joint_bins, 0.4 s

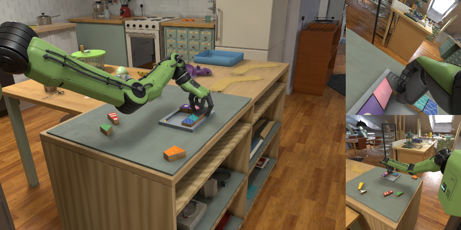R joints 32 45 63 -96 88, 477 -634 45, 10 -5 -99, -37 -93 1, 37, tips 15 20 124, 24 73 125, 6 71 125, -10 43 56. Torso joints 662. Base. Camera -636 -626 516, 91 9 -40, 8 -100 -3

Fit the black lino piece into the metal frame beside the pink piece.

128 127 125 131 129 84 128 118 130 129 134 129 128 134 130 128 128 128 128 128 128 128
